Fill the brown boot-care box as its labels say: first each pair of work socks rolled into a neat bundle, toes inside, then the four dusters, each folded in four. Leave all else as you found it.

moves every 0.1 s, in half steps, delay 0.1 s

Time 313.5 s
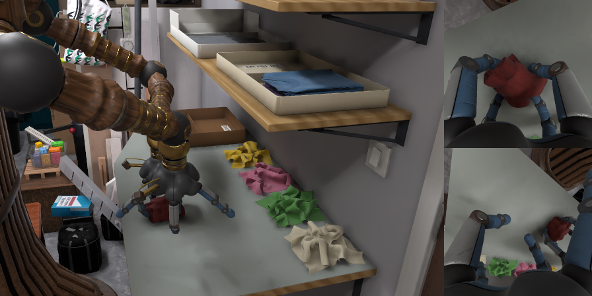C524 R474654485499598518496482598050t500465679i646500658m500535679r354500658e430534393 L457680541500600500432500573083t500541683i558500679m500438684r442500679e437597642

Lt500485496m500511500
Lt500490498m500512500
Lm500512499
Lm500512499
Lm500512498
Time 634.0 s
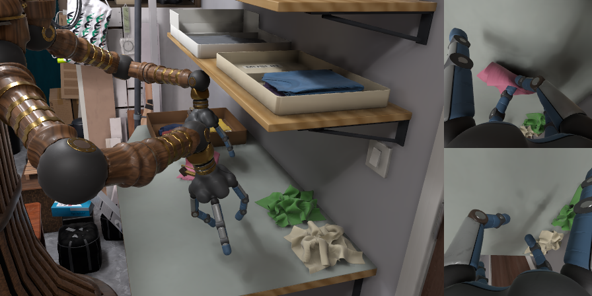C524 R507665503531594512595468502054t500463679i646500657m500537679r354500658e439577403 L489670624506598483530514594000t500504678i629500671m499485678r385500677e397603694

L525508548493496507500
L525504546493494505500
L526504544493494505500
L524502542495494505500e521488493
L522500542495494505500e523486493
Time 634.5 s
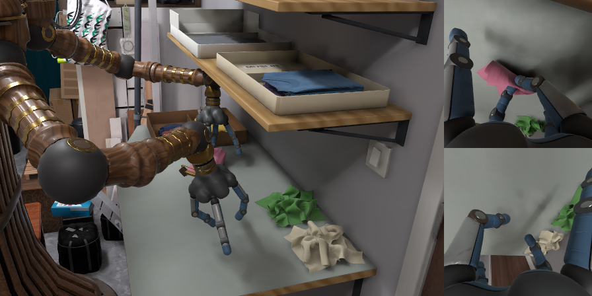C524 R507665503531594512595468502054t500463679i646500657m500537679r354500658e439577403 L496672638499597475526524593000t500504678i629500671m499485678r385500677e399602693

L522498542495490505500e519492493
L520498539495484503500e515496494
L519494537498480502500
L516492539498480502500
L512492530498486502500
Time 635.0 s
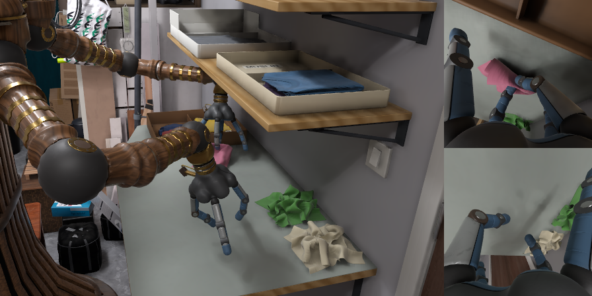C524 R507665503531594512595468502054t500463679i646500657m500537679r354500658e439577403 L503672649497595470513530595000t500504678i629500671m499485678r385500677e402600692

L504496513500494502500
hold
hold
L498498500
hold
